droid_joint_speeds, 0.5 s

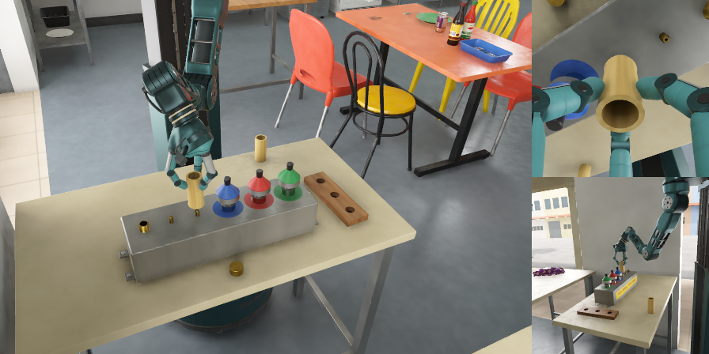R joints 53 29 99 37 -105 132, 404 -322 207, 0 0 -100, -98 -21 -1, 31, tips 0 -24 152, 21 12 152, -21 12 152. Torso joints 752. Base. Camera 1113 -775 831, -58 56 -59, 68 74 3

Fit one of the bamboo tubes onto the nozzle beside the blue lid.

[0.00, -0.01, 0.01, -0.01, 0.01, -0.01, 0.89, 0.000, 0.000, 0.000, 0.000, 0.000, 0.000, 0.000, 0.000, 0.000, 0.000, 0.000, 0.000, 0.000]
